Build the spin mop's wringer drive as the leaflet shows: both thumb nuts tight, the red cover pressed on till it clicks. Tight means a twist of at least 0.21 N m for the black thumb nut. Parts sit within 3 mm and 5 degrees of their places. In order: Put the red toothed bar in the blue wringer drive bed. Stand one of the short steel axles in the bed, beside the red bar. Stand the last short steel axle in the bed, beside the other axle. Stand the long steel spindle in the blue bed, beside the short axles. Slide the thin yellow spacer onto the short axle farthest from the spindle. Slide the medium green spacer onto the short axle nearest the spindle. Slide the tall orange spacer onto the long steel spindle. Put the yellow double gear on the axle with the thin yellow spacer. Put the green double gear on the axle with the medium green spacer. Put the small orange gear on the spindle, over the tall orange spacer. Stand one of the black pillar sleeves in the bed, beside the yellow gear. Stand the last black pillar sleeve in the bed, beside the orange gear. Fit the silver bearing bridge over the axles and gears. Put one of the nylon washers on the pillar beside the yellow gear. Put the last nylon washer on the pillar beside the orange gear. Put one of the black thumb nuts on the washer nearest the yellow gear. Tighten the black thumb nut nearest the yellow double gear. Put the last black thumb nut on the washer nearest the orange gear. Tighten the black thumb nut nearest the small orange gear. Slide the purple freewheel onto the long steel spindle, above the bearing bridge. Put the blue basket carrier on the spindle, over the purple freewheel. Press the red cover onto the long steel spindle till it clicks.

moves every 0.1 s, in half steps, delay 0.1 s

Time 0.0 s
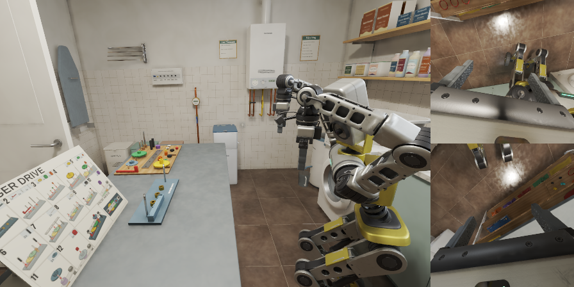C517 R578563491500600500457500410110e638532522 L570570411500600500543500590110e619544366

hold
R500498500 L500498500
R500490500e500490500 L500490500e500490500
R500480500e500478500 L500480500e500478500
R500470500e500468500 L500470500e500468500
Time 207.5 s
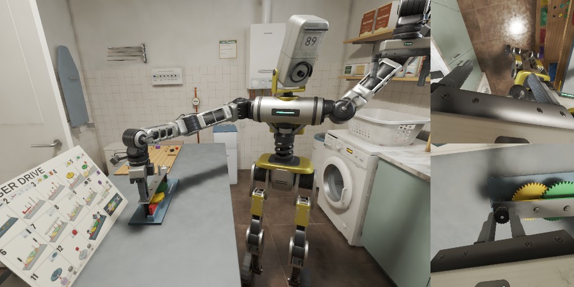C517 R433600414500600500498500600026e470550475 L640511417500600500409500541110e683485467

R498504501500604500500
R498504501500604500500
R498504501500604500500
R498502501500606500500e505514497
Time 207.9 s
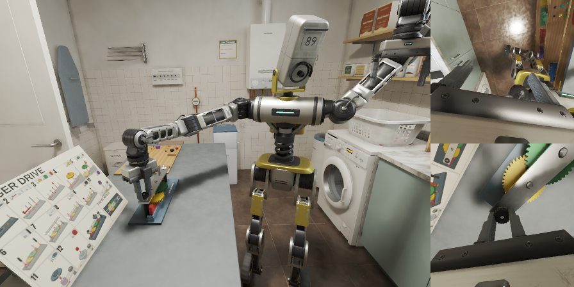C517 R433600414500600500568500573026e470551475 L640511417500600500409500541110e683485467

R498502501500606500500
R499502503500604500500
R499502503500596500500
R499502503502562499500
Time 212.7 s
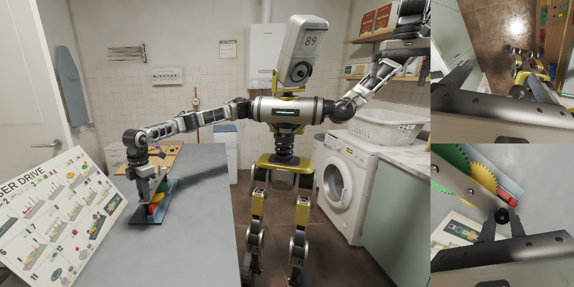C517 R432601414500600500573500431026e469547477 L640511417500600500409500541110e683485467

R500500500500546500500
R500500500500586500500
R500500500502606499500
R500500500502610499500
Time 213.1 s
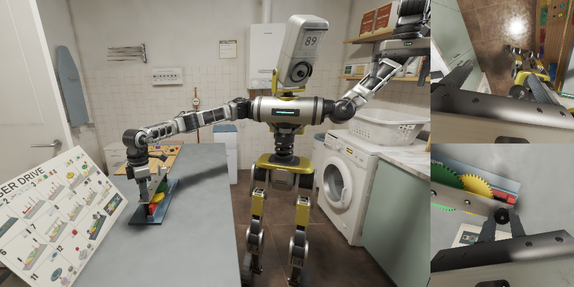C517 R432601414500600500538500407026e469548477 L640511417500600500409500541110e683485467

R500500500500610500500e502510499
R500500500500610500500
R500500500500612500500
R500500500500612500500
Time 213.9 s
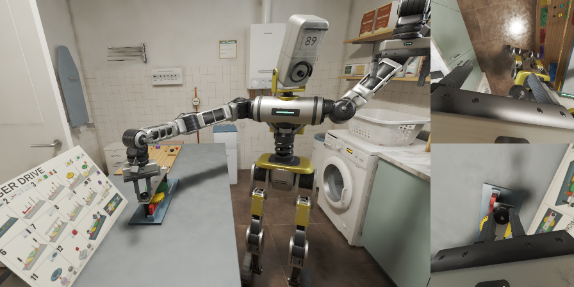C517 R432601414500600500405500469026e469549476 L640511417500600500409500541110e683485467

R500500500500610500500
R500500500500610500500
R500500500500612500500
R500500500500612500500
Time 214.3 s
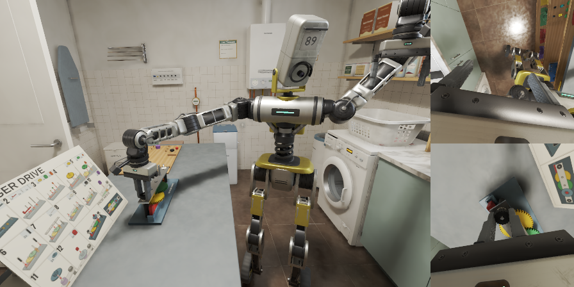C517 R432601414500600500413500548026e469550476 L640511417500600500409500541110e683485467

R500500500500610500500
R500500500500610500500
R500500500500610500500
R500500500500612500500
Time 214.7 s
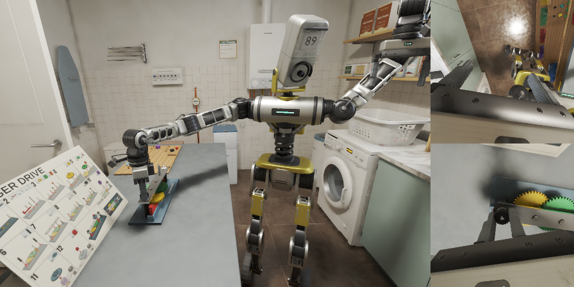C517 R432601414500600500476500597026e470550476 L640511417500600500409500541110e683485467

R500500500500612500500
R500500500500610500500
R500500500500610500500
R500500500500610500500
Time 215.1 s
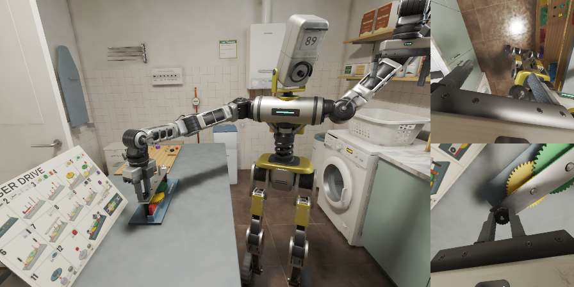C517 R432601414500600500555500584026e470551476 L640511417500600500409500541110e683485467

R500500500500612500500e504510495
R500500500500612500500
R500500500500610500500
R500500500500602500500
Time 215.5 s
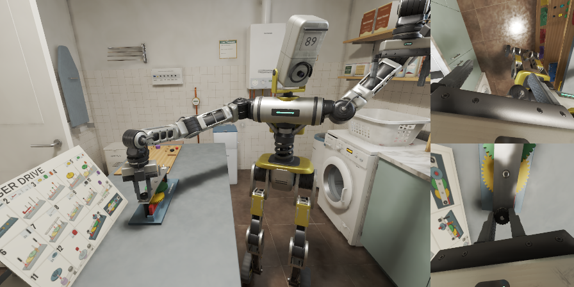C517 R432601414500600500599500517026e471553475 L640511417500600500409500541110e683485467

R500500500500566500500
hold
R500500500500504500500
hold
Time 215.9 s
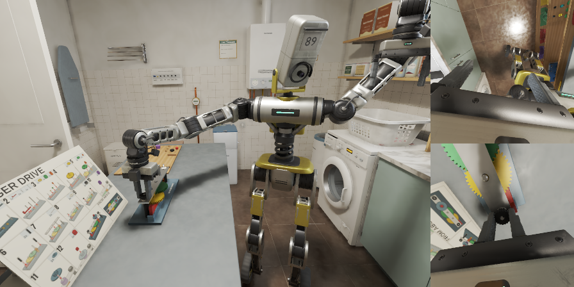C517 R432601414500600500597500478026e471553475 L640511417500600500409500541110e683485467

hold
R500500500500500500510
hold
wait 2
R500500500500492500500
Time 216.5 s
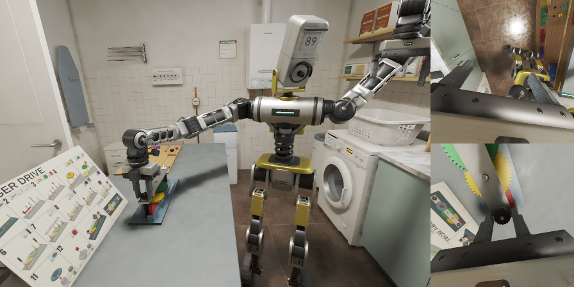C517 R432601414500600500597500477036e471553475 L640511417500600500409500541110e683485467

R500500500500454500500
R500500500500412500500
R500500500500394500500
R500500500500390500500
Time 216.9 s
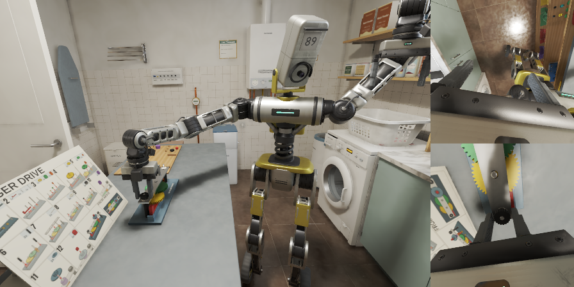C517 R432601414500600500599500511036e471553475 L640511417500600500409500541110e683485467

R500500500500388500500
R500500500500388500500
R500500500500390500500
R500500500500390500500
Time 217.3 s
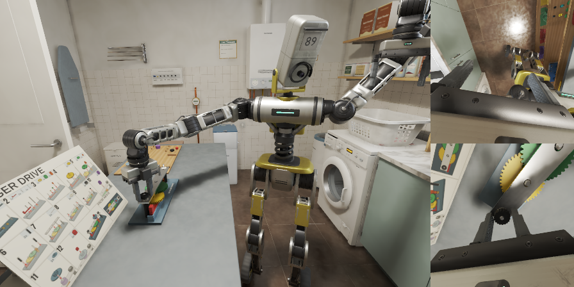C517 R432601414500600500560500580036e470552475 L640511417500600500409500541110e683485467

R500500500500390500500
R500500500500388500500
R500500500500388500500
R500500500500390500500
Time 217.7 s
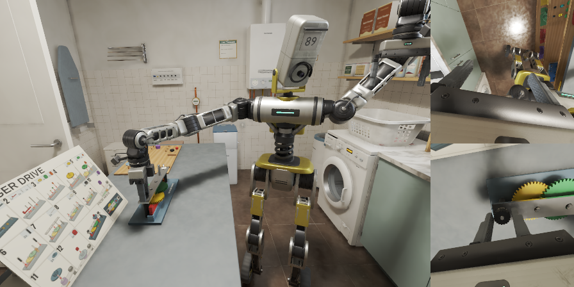C517 R432601414500600500482500598036e470551476 L640511417500600500409500541110e683485467

R500498500499390498500
R498498501500390500500
R498500501500390500500
R500502500500388500500
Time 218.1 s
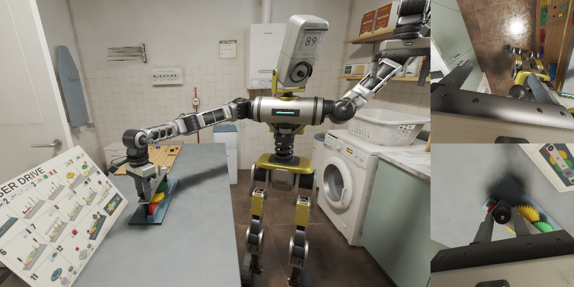C517 R432601414500600500416500554036e469550476 L640511417500600500409500541110e683485467

R500500500500388500500
R500500500500390500500
R500500500500390500500
R500500500500388500500
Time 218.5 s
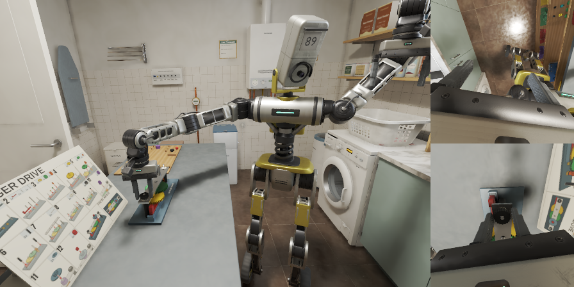C517 R432601414500600500403500475036e469549476 L640511417500600500409500541110e683485467

R500500500500388500500
R500500500500390500500
R500500500500390500500
R500500500500388500500
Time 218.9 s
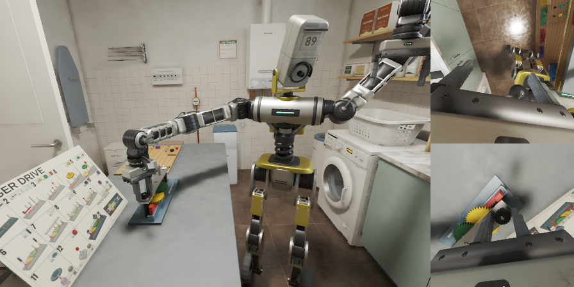C517 R432601414500600500453500412036e469548477 L640511417500600500409500541110e683485467

R502500499500388500500
R500500500502390499500
R499500498502390499500
R502500499500396500500
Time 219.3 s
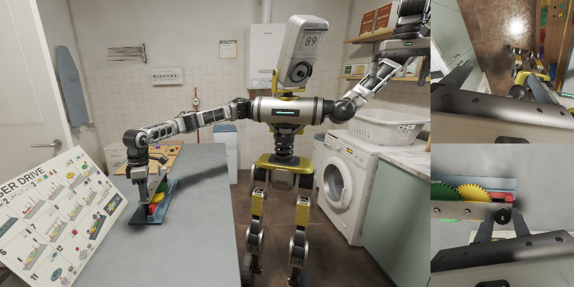C517 R432601414500600500532500405036e469548477 L640511417500600500409500541110e683485467

R500500500500434500500
R498500501500476500500
hold
hold
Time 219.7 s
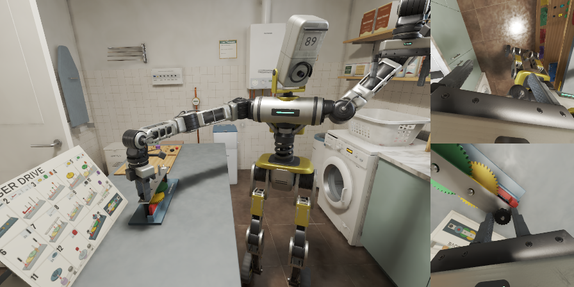C517 R432601414500600500574500433036e469547476 L640511417500600500409500541110e683485467

R500500500500502500464
hold
R500500500500500500500
hold
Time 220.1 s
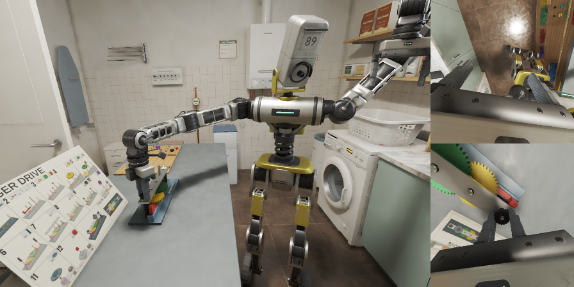C517 R432601414500600500574500432026e469547476 L640511417500600500409500541110e683485467

R500500500500508500500
R500500500500546500500
R500500500500586500500
R500500500500606500500e503512498
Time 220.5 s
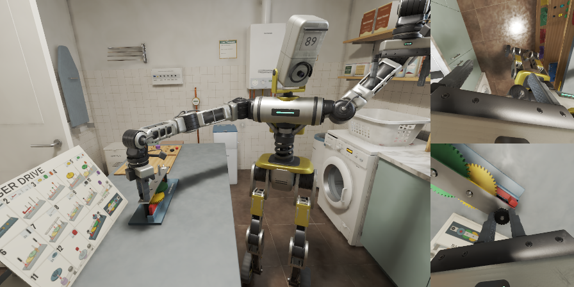C517 R432601414500600500563500423026e469547476 L640511417500600500409500541110e683485467

R500500500500610500500
R500500500500612500500
R500500500500612500500
R500500500500610500500
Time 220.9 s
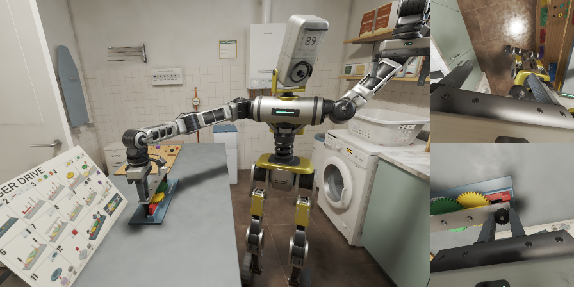C517 R432601414500600500488500401026e469549476 L640511417500600500409500541110e683485467

R500500500500610500500
R500500500500612500500
R500500500500612500500
R500500500500610500500
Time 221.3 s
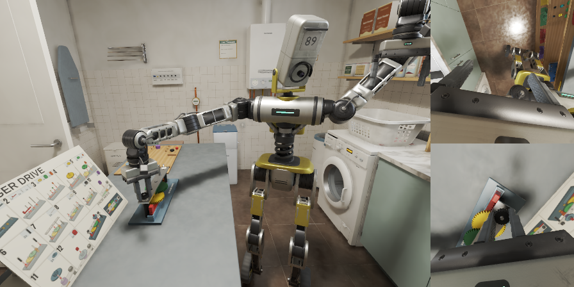C517 R432601414500600500419500441026e469549476 L640511417500600500409500541110e683485467

R500500500500610500500
R500500500500612500500
R500500500500612500500
R500500500500612500500
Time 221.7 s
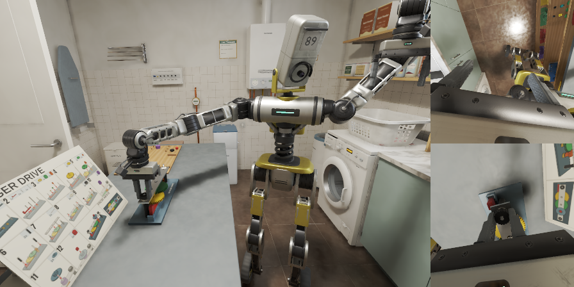C517 R432601414500600500402500519026e469550476 L640511417500600500409500541110e683485467

R500500500500610500500
R500500500500610500500
R500500500502612499500
R500500500502612499500
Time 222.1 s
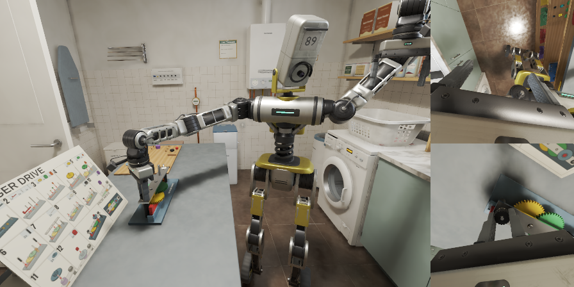C517 R432601414500600500447500585026e470551476 L640511417500600500409500541110e683485467

R500500500500610500500
R500500500500610500500
R500500500500612500500
R500500500500612500500
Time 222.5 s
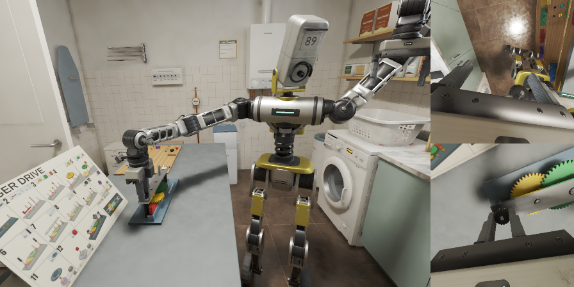C517 R432601414500600500526500597026e470551476 L640511417500600500409500541110e683485467

R500500500500612500500
R500500500502610499500
R500500500502610499500
R500500500500612500500
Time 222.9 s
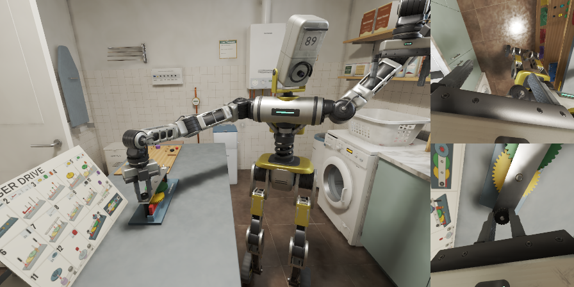C517 R432601414500600500589500546026e470552475 L640511417500600500409500541110e683485467

R500500500500604500500
R500500500502566499500
hold
R500500500500504500500
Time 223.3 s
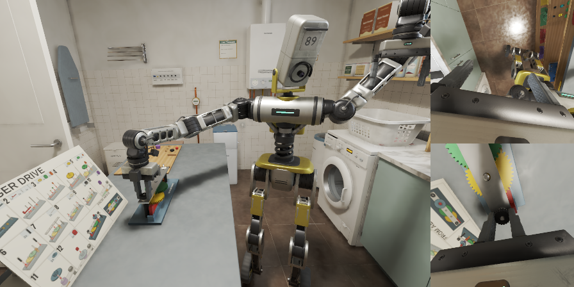C517 R432601414500600500598500479026e471552475 L640511417500600500409500541110e683485467

hold
hold
R500500500500500500510
hold
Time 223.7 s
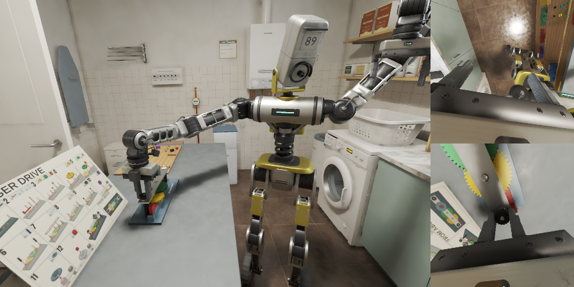C517 R432601414500600500597500477026e470552475 L640511417500600500409500541110e683485467

R500500500500492500500
R500500500500454500500
R500500500500412500500
R500500500500392500500e500502500
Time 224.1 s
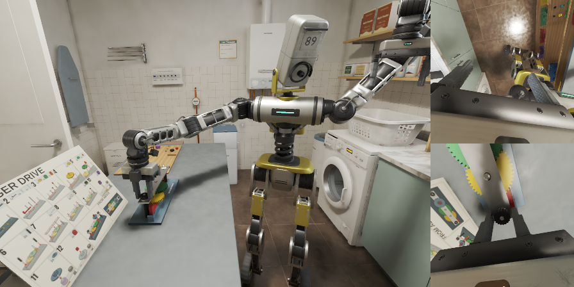C517 R432601414500600500600500491036e470552475 L640511417500600500409500541110e683485467

R500500500500390500500
R500500500500390500500
R498498501500388500500
R500500500500388500500
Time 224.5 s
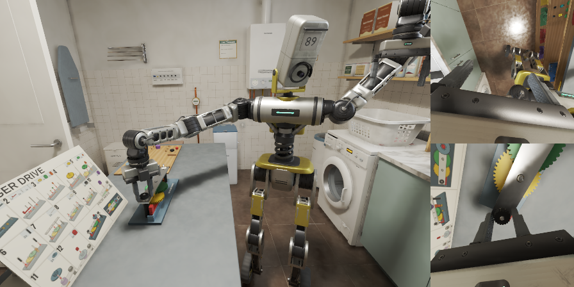C517 R432601414500600500575500566036e470552475 L640511417500600500409500541110e683485467

R500500500500390500500
R500500500500390500500
R500500500500388500500
R502500499500388500500
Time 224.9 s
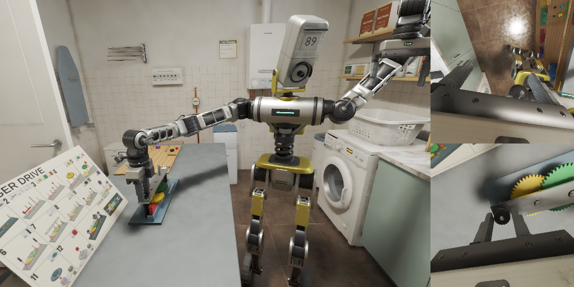C517 R432601414500600500503500600036e470551476 L640511417500600500409500541110e683485467

R500500500500390500500
R500500500499390498500
R498500501500390500500
R500500500500388500500
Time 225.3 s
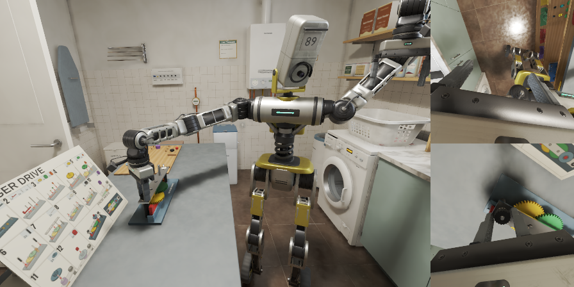C517 R432601414500600500428500570036e469550476 L640511417500600500409500541110e683485467

R500500500500388500500
R500500500500390500500
R500500500500390500500
R500500500500388500500
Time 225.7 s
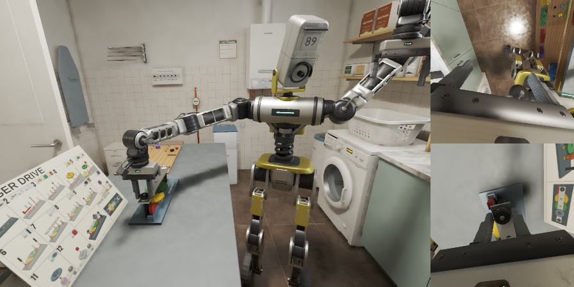C517 R432601414500600500400500495036e469549476 L640511417500600500409500541110e683485467

R500500500500388500500
R500500500500390500500
R500500500500390500500
R500500500500388500500
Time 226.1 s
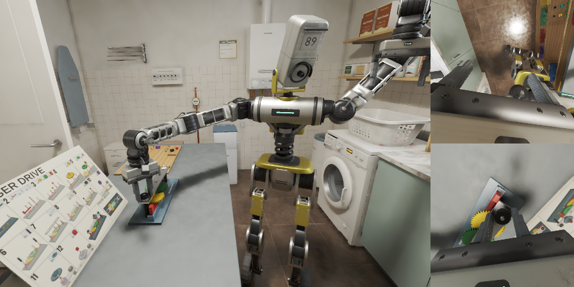C517 R432601414500600500436500423036e469549477 L640511417500600500409500541110e683485467

R500498500500388500500
R500498500500388500500
R500500500502390499500
R500502500502390499500
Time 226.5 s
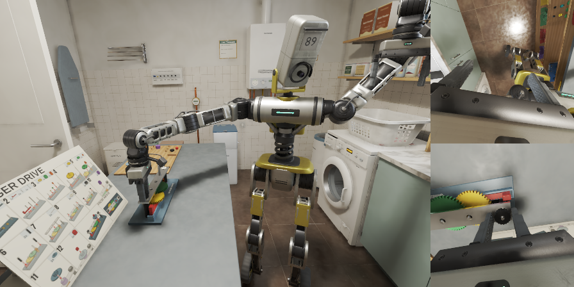C517 R432601414500600500513500401036e469548477 L640511417500600500409500541110e683485467

R501500497500396500500
R500500500500434500500
R500500500500476500500
hold
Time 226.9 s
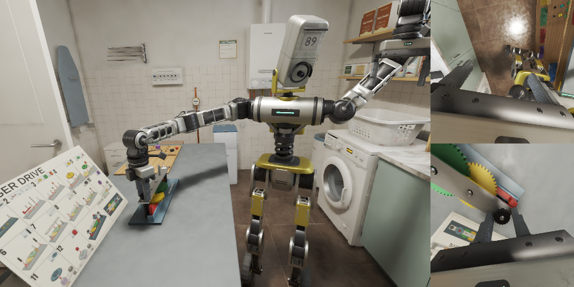C517 R432601414500600500573500432036e469547476 L640511417500600500409500541110e683485467

hold
R500500500500500500464
hold
hold
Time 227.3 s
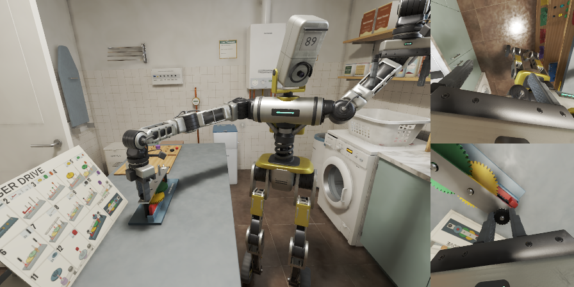C517 R432601414500600500574500433026e469547476 L640511417500600500409500541110e683485467

hold
R500500500500508500500
R500500500500546500500
R500500500500588500500
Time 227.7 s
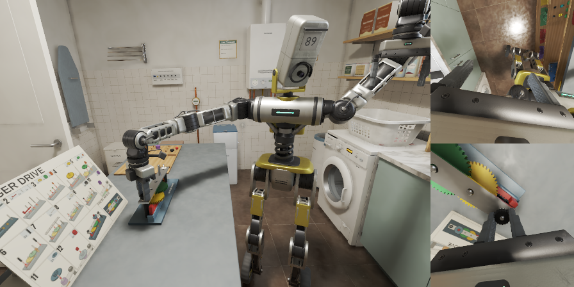C517 R432601414500600500570500429026e469547476 L640511417500600500409500541110e683485467

R500500500500608500500
R500500500500610500500e503510498
R500500500500610500500
R500500500500612500500
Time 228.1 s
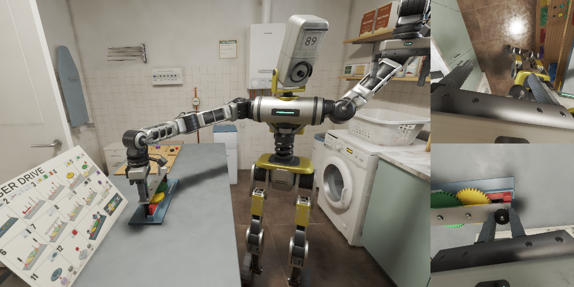C517 R432601414500600500500500400026e469548476 L640511417500600500409500541110e683485467

R500500500500612500500
R500500500500610500500
R500500500500610500500
R500500500500612500500
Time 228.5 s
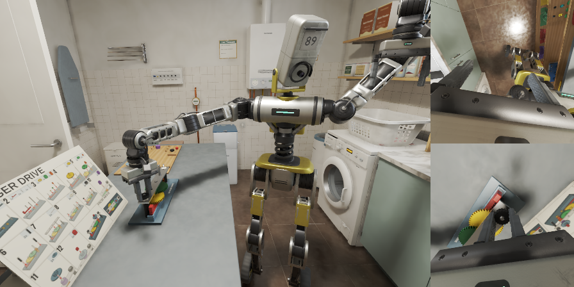C517 R432601414500600500426500432026e469549476 L640511417500600500409500541110e683485467

R500500500500612500500
R500500500500610500500
R500500500500610500500
R500500500500612500500
